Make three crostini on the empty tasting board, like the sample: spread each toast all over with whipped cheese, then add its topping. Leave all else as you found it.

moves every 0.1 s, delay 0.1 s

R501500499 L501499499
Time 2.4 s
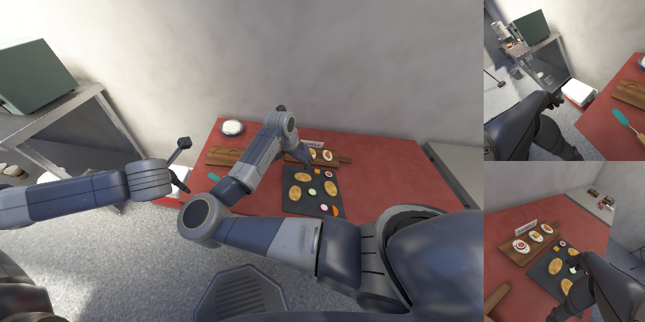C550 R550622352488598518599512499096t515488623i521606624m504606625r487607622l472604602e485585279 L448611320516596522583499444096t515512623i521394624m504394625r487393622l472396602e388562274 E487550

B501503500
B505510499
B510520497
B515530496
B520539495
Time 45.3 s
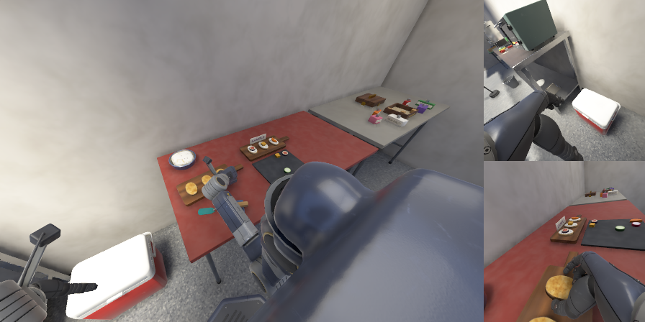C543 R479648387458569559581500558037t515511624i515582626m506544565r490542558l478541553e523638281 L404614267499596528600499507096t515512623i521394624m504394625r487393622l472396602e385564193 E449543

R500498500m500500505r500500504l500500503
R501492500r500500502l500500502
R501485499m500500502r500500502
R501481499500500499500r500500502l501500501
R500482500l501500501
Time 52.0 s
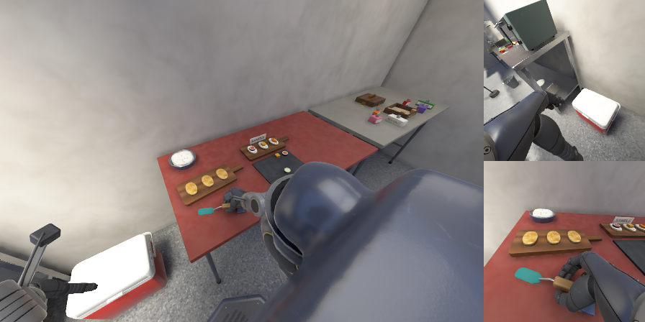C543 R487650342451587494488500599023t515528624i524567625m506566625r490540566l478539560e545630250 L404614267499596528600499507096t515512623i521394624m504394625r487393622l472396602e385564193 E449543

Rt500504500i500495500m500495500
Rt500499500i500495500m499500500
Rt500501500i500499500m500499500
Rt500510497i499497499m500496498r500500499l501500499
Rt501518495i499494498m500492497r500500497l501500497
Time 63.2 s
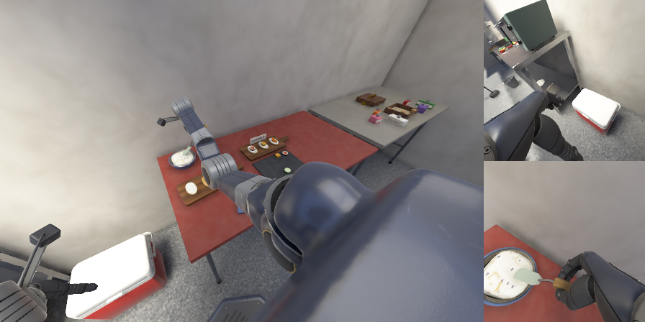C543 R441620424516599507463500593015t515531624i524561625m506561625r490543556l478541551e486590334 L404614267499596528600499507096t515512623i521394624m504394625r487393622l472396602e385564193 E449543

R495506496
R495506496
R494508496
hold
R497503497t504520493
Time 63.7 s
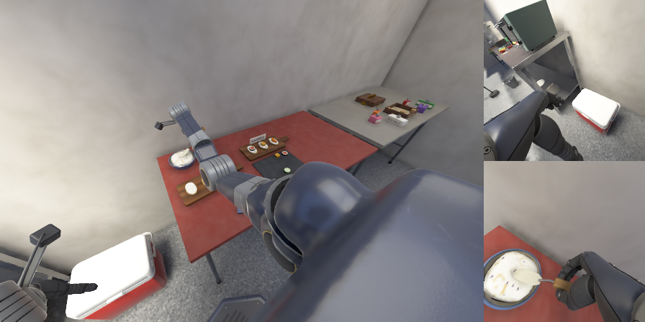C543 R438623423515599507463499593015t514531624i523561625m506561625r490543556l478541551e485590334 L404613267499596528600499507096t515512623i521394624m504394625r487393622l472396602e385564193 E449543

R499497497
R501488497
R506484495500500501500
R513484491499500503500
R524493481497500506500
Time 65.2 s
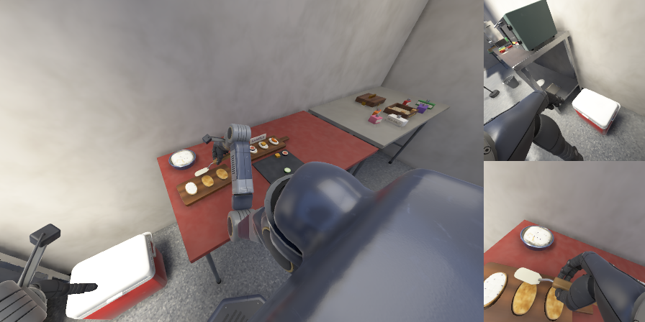C543 R476629386475596490463500593015t516531624i524561625m506561625r490543556l478541551e504627310 L404614267499596528600499507096t515512623i521394624m504394625r487393622l472396602e385564193 E449543

R528517475495500509500
R520513482497500506500
R514510488498499504500
R507505494
hold
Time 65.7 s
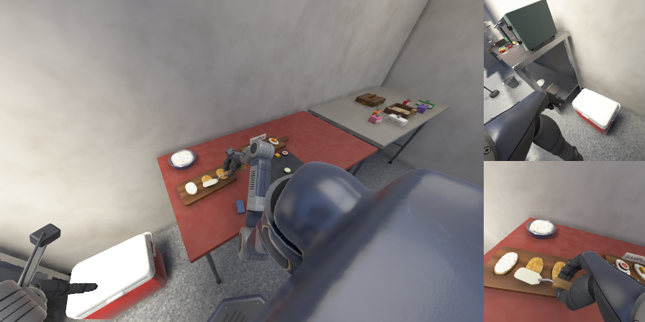C543 R487636376463591484463501593015t516531624i524561625m506561625r490543556l478541551e512634298 L404614267499596528600499507096t515512623i521394624m504394625r487393622l472396602e385564193 E449543

hold
hold
hold
R500499500
hold
hold
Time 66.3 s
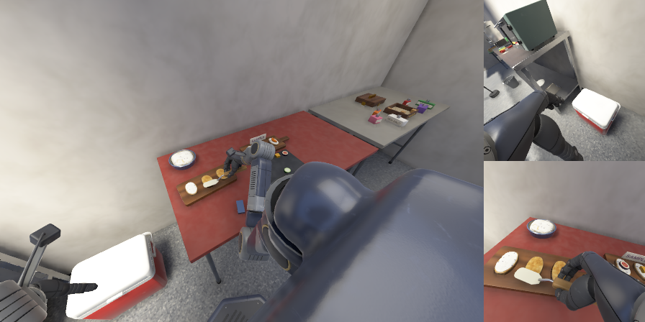C543 R487636376463591484462501593015t516531624i524561625m506561625r490543556l478541551e512634298 L404614267499596528600499507096t515512623i521394624m504394625r487393622l472396602e385564193 E449543

hold
R501507501498499501500
R500514502496499501500
R499515503497499500500
R497513505499499500500
R495508508
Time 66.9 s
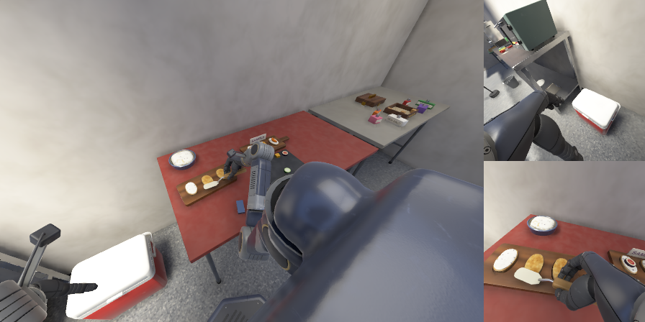C543 R487641377462590480461504592015t516531624i524561625m506561625r490543556l478541551e512634299 L404614267499596528600499507096t515512623i521394624m504394625r487393622l472396602e385564193 E449543

R492503511
R490501513
R489500515
R489500515
R490500515
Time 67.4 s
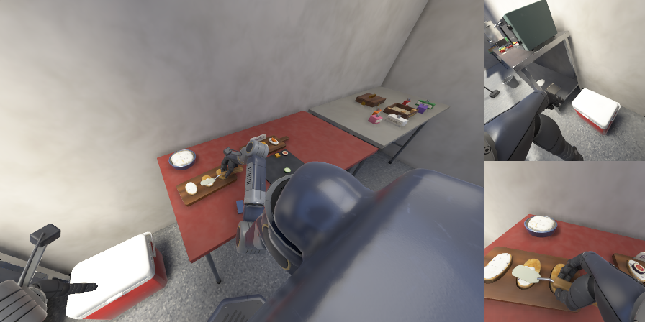C543 R482644384462590479461505592015t516531624i524561625m506561625r490543556l478541551e510632303 L404614267499596528600499507096t515512623i521394624m504394625r487393622l472396602e385564193 E449543

R490499515
R490499514t501520494i498490497m499490496
R490495513
R491490512
R492484511501500499500
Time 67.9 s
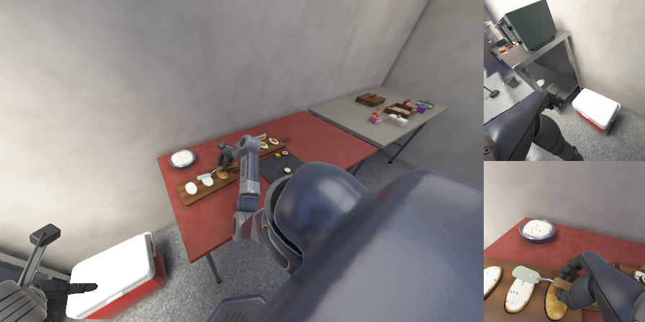C543 R476643392462590479461505592015t515531624i523561625m506561625r490543556l478541551e507628309 L404614267499596528600499507096t515512623i521394624m504394625r487393622l472396602e385564193 E449543

R491478511501500497500
R484472515503500493500
R476469521505500489500
R469469527507500486500
R466471530508500484500
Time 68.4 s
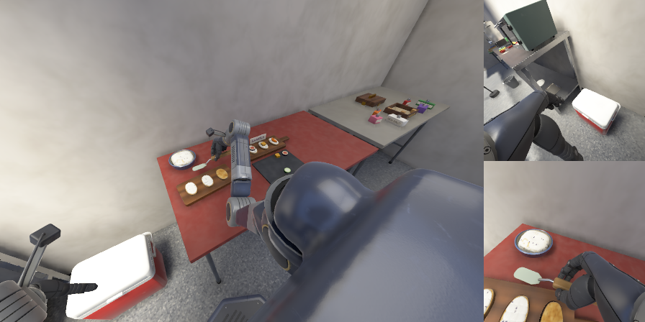C543 R468631401472594483461505592015t515531624i523561626m506561625r490543556l478541551e501619320 L404614267499596528600499507096t515512623i521394624m504394625r487393622l472396602e385564193 E449543

R465475531508500483500
R465479532508501483500
R467483530508501483500
R470486526507500485500
R477489519506500489500
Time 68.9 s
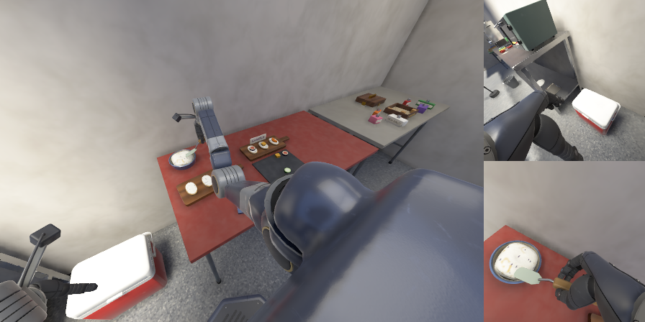C543 R451619419504600496463505593015t515531624i523561626m506561625r490543556l478541551e491597334 L404614267499596528600499507096t515512623i521394624m504394625r487393622l472396602e385564193 E449543

R486493512504500493500
R494497506
R499499501501500500500
hold
hold
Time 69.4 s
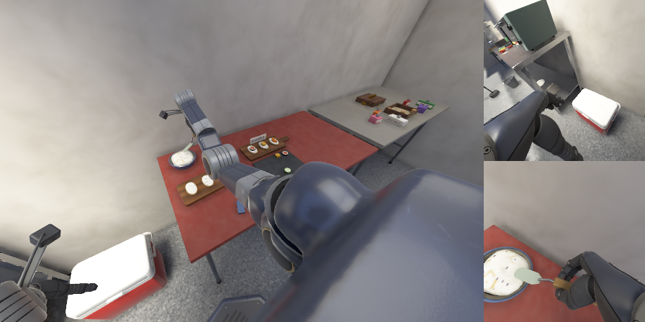C543 R444615426516599502463504593015t515531624i523561626m506561625r490543556l478541551e487584338 L404614267499596528600499507096t515512623i521394624m504394625r487393622l472396602e385564193 E449543

hold
hold
R501499498
R501499497
hold
hold
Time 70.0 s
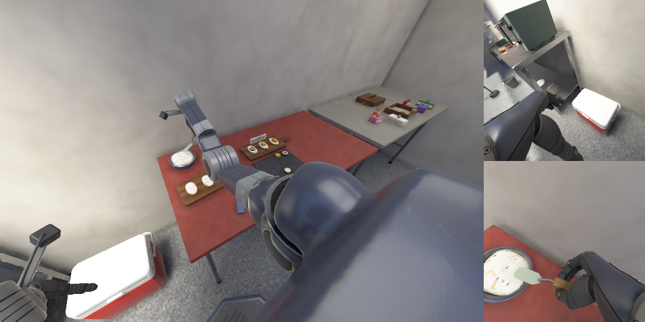C543 R444616426515599502463504593015t515531624i523561626m506561625r490543556l478541551e487585337 L404614267499596528600499507096t515512623i521394624m504394625r487393622l472396602e385564193 E449543

hold
R497504497
R493509496500499500500
R491511495
R492509495
R494508495
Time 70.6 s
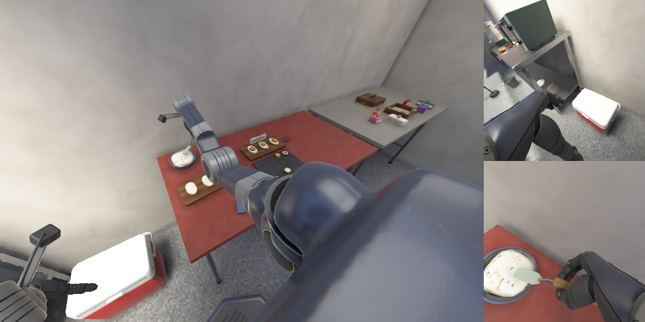C543 R441619424515599502462504593015t515531624i523561626m506561625r490543556l478541551e486585337 L404614267499596528600499507096t515512623i521394624m504394625r487393622l472396602e385564193 E449543

R494507496
R494506496
R495505496
hold
hold
